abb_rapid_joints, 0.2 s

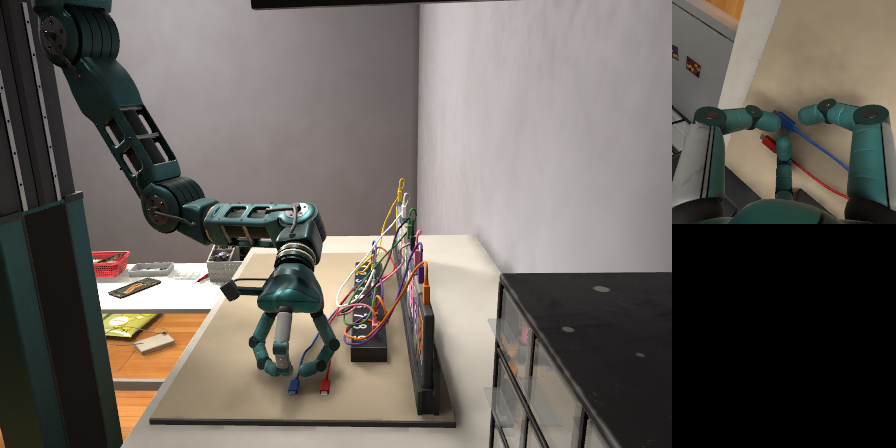R joints 11 24 69 -65 -75 -101, 529 -246 27, 6 -45 -89, -11 89 -45, 25, tips 0 -13 133, 22 13 136, -21 12 135. Torso joints 731. Base. Camera 759 -858 436, -23 93 -27, 97 24 -3
MoveAbsJ [10.6,24.3,69.5,-64.9,-75.3,-100.8], vmax, fine, tool0;
g_MoveTo 25.2;
Set_thumb [0.0,-12.9,133.2];
Set_index [22.2,12.8,136.2];
Set_middle [-21.0,12.1,134.9];
Set_torso [730.8];
Set_base [0.0,0.0,0.0];

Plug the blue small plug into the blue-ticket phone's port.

g_MoveTo 27.8;
Set_thumb [0.0,-21.0,136.3];
Set_index [19.6,11.2,136.6];
Set_middle [-20.3,11.5,136.3];
Set_base [-0.1,0.0,0.0];
